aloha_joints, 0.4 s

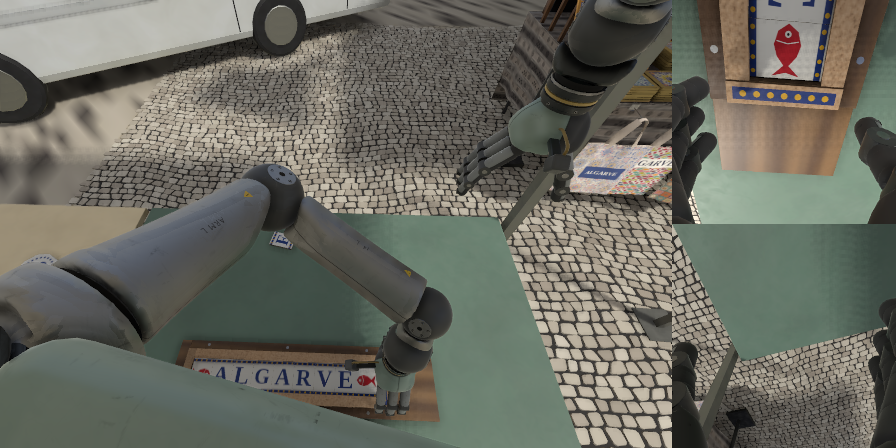R joints 132 28 -123 101 -72 34 68, 532 -176 453, 0 0 -100, 0 100 0, 126, tips 0 -75 145, 23 74 147, 0 74 147, -23 74 147. L joints 70 -4 -114 102 -72 -24 28, 281 -60 77, -1 0 -100, 98 20 -1, 112, tips 0 63 145, 23 -60 147, 0 -66 147, -23 -60 147. Torso joints 911. Base. Head 14 53. Camera 129 16 810, 58 15 -80, 24 -97 0
[1.222, -0.067, -1.998, 1.776, -1.248, -0.418, 0.483, 0.89, 0.000, 0.063, 0.145, 0.023, -0.060, 0.147, 0.000, -0.066, 0.147, -0.023, -0.060, 0.147, 2.310, 0.492, -2.155, 1.771, -1.256, 0.585, 1.181, 1.00, 0.000, -0.075, 0.145, 0.023, 0.074, 0.147, 0.000, 0.074, 0.147, -0.023, 0.074, 0.147, 0.911, 0.000, 0.000, 0.000, 0.243, 0.925]

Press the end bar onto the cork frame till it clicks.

[1.413, -0.104, -1.998, 1.916, -1.237, -0.278, 0.638, 0.88, 0.000, 0.065, 0.145, 0.023, -0.063, 0.147, 0.000, -0.064, 0.147, -0.023, -0.062, 0.147, 2.309, 0.491, -2.156, 1.770, -1.256, 0.585, 1.181, 1.00, 0.000, -0.075, 0.145, 0.023, 0.074, 0.147, 0.000, 0.074, 0.147, -0.023, 0.074, 0.147, 0.911, 0.000, 0.000, 0.001, 0.241, 0.925]
